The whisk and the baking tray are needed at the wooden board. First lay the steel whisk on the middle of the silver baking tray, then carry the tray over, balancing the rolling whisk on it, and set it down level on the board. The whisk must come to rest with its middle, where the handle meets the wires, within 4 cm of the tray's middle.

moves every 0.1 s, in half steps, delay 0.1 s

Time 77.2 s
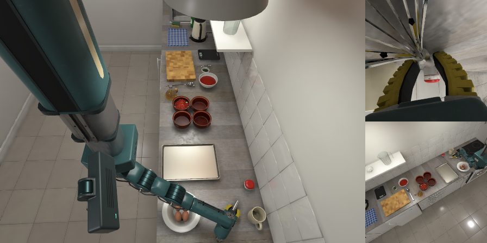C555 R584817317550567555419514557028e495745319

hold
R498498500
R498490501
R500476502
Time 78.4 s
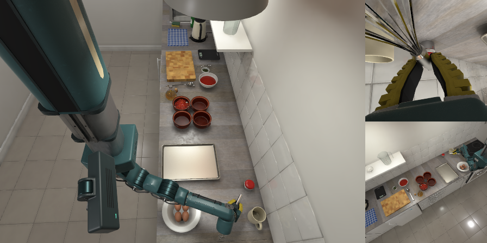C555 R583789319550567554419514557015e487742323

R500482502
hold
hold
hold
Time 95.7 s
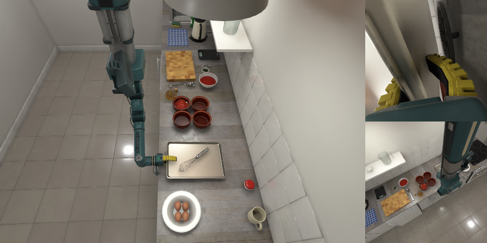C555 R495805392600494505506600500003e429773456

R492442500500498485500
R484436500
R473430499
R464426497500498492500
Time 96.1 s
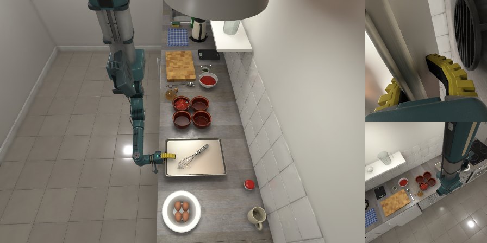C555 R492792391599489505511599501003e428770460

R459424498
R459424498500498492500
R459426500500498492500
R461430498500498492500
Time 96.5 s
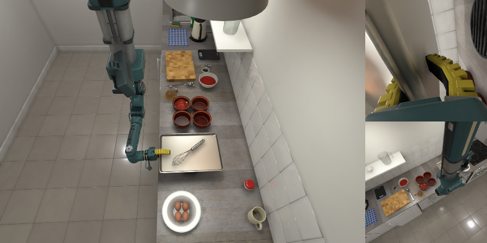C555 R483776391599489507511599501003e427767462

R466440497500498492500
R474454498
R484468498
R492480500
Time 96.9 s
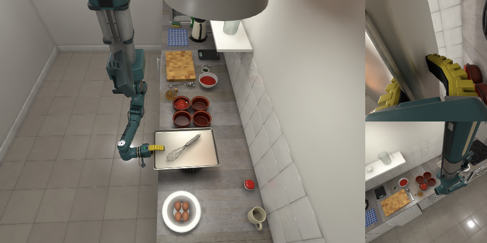C555 R476766391599489509511599501003e427766462

hold
hold
hold
hold
R500498498500500492500
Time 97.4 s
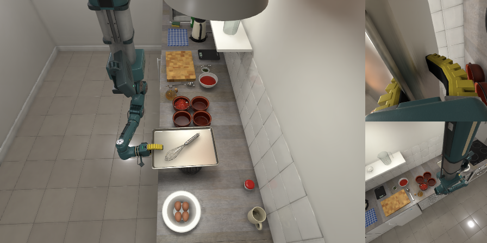C555 R475764391599488508511599501003e427765462

R503496497
hold
hold
R500498500
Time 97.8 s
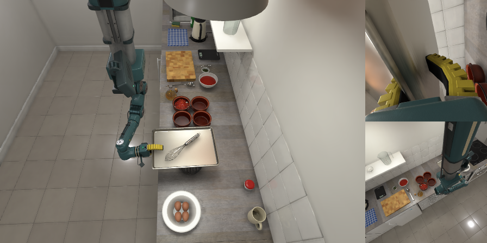C555 R475764390599488508512599501003e427765461

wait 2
B498499500
B494499500
B489500500
B483501500
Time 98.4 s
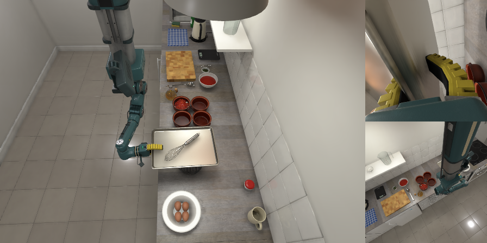C555 R475764391599488508512599501003e426765462

B478500500
B474499500
B470500501
B466500501
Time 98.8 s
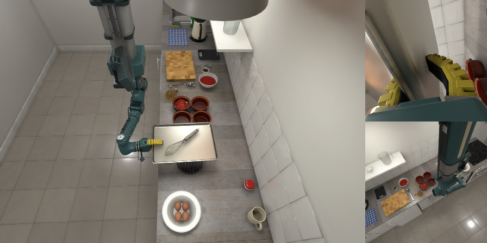C555 R474764400599488508512599501003e426765471

B461500500
B457500500
B454500501
B450500501
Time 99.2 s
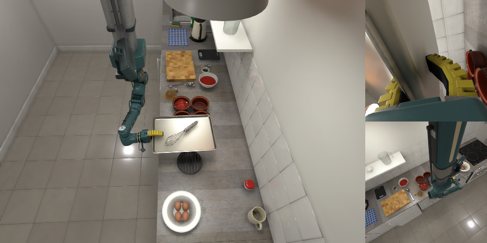C555 R474764417599488509512599501003e425765488

B446500500
R500496502502500492500 B443500500
B440499501
B438499501
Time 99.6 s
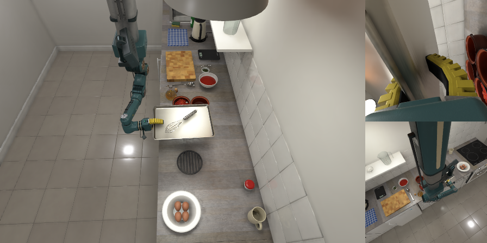C555 R473764441599488509512599501003e424765511

B435500500
B433501500
R502498500 B431500501
B429499501
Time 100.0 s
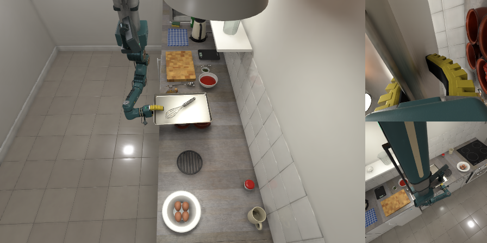C555 R472764473599487509512599502003e422765547

B428500501
B427501501
B426500501
B426500500
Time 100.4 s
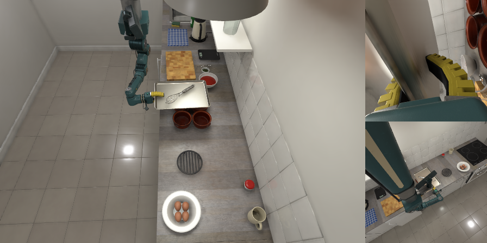C555 R471764501599487509512599502003e421765571

B426501500
B426500501
B426500501
B427501501
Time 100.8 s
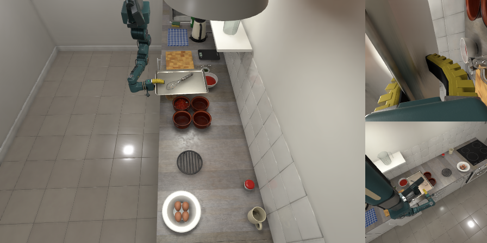C555 R469764533599487509513599502003e420765604

B428500501
B430500501
B432501500
B434500500
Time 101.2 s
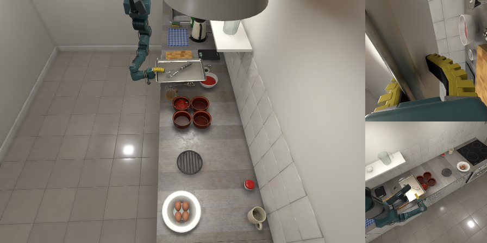C555 R467764569599488510512599502003e418765643

B436500501
B438501501
B441501501
B445500500
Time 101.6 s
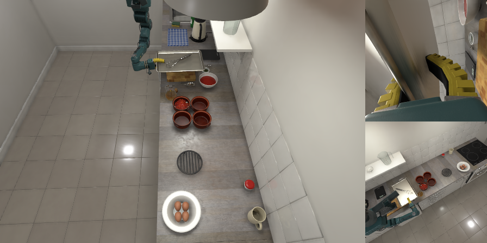C555 R467764594599487510512599502003e417765664

B448500500
B451501501
B455501501
B459500500
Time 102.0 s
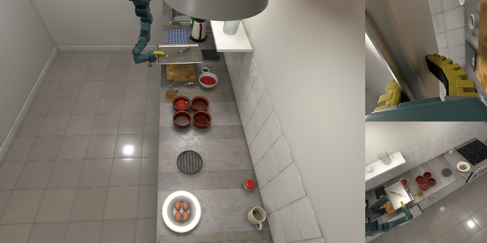C555 R465764617599487510512599502003e416765687

B464500500
B468500500
B472500500
B476501500
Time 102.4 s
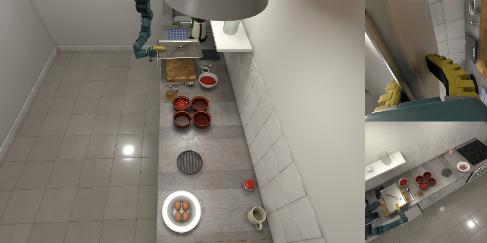C555 R464764635599487510512599502003e415765707

B481501501
B486500501
B490500500
hold
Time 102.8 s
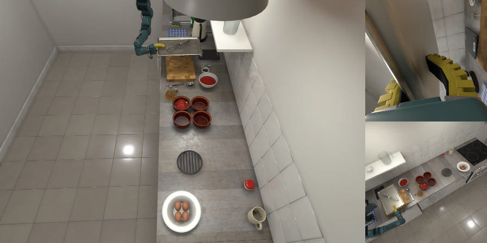C555 R464764643599487510512599502003e415765714

hold
hold
hold
hold
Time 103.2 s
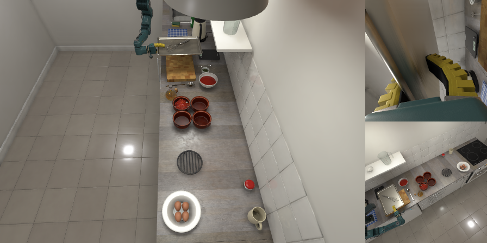C555 R464764643599487510512599502003e415765714

hold
R500506500
R500518500
R500536500
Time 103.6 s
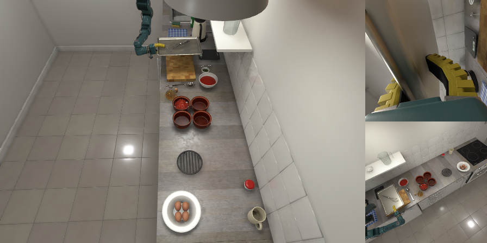C555 R464765644599487510513599502003e415766714

R500552500
R498570501502502494500
R498578501
R498582501
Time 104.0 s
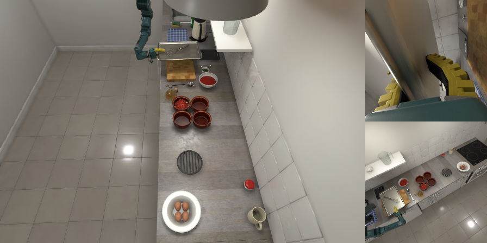C555 R464779644599487509513599502003e414768713

R500582500
R500578500501502496500
R500572500
R500560500
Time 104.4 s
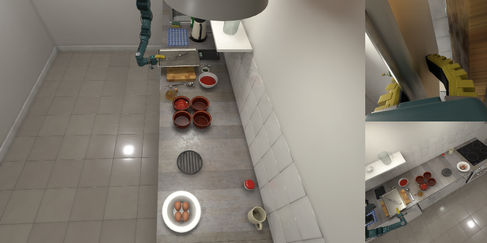C555 R463797644599487509512599502003e414772709

R500548500
R500534500501500496500
R499524502
R500514500501500498500
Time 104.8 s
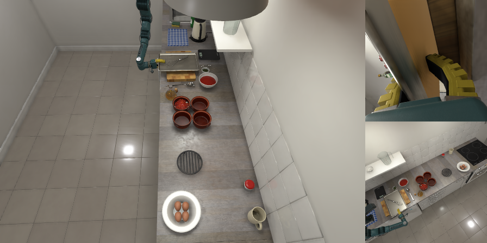C555 R463808644599489508511599502003e413775704

R502508501500500500500
R502504501499500502500
R502502501499500502500
R500504500500500508500
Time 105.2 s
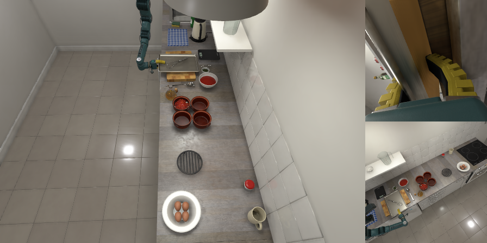C555 R463810644599492508508600501002e413775704

R500504500501500513500
R502504501500500516500
R502504501499500518500
R500504500499500518500
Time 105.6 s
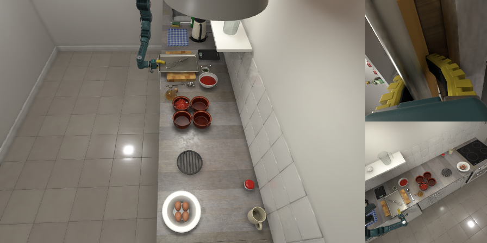C555 R463811644600505508495600500002e414774707

R500504500498500514500
R500502500499500510500
R501502498499500512529
hold
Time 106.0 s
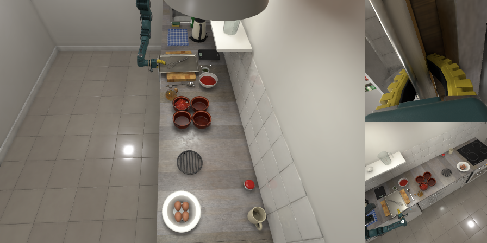C555 R463812644599515508485599499003e414773709

hold
R499502502
hold
hold
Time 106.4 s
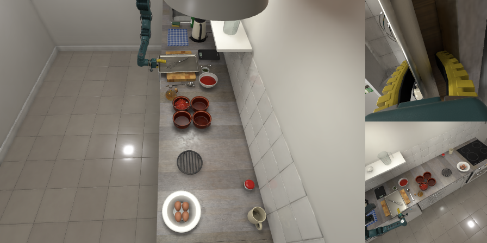C555 R463812644598516508484599499036e414773709

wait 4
R499500502
hold
hold
hold
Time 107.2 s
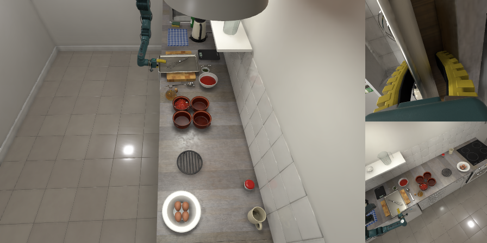C555 R463812644598516508484599499036e414773709

R494498498500500500503
R486496498
R469494498500504500500
R455492496500510500500
R441494494500518500500
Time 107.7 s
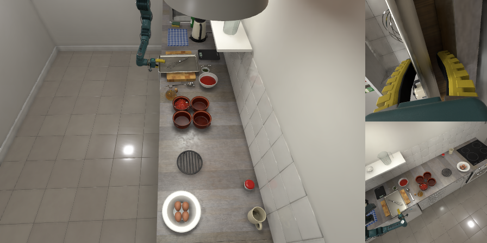C555 R458811643599516506484599499040e414773710

R434496492500524500505
R433494494501524502500
R437488495501524504511
R448470494501520511500
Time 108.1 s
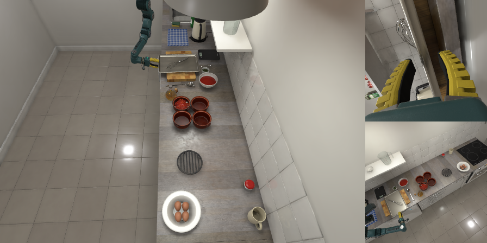C555 R444809642598517489483598503050e414772716

R460452495505516520509
R470438496506512524500
R476436498505510526500
R484450498504508522500
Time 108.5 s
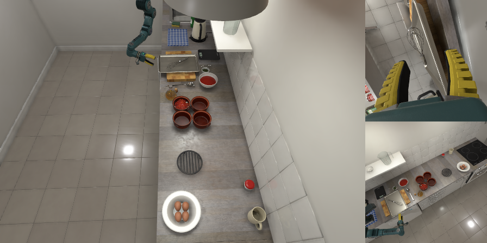C555 R436800641593530479471595508065e416769721

R492466498503504513500
R496484499
hold
R500500500500500500500
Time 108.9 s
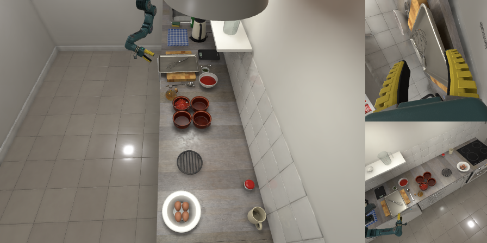C555 R433792641588541476461591511065e417766723

hold
hold
hold
hold
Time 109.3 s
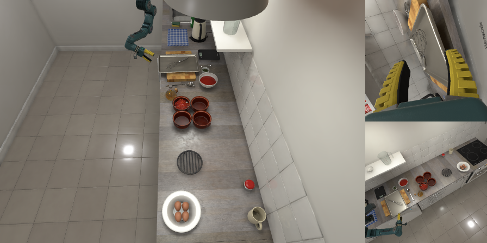C555 R433792641588541476460591511065e417766723

hold
hold
hold
hold
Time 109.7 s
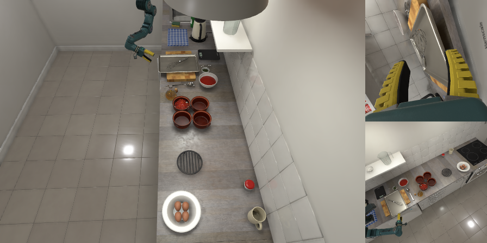C555 R433792641588541476461591511065e417766723

hold
hold
hold
hold
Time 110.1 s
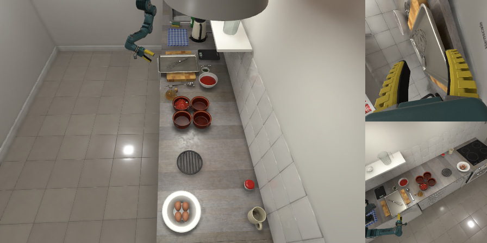C555 R433792641588541476461591511065e417766723

done
